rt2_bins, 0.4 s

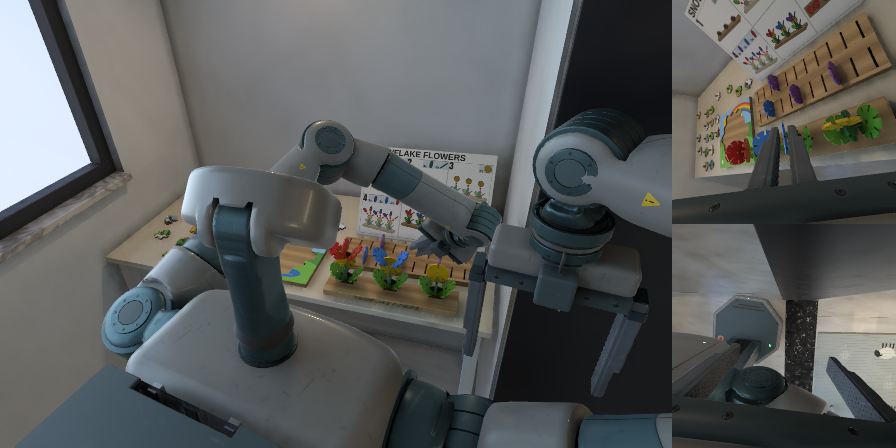R 185 -279 421, 0 0 -100, 0 -100 0, 128. L 667 -1 184, 44 60 -67, 7 -77 -63, 12. Base. Camera -216 -247 845, 74 40 -54, 44 -89 -5

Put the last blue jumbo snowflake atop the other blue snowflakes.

0 128 128 128 128 128 128 0 133 143 138 79 152 132 230 128 128 128
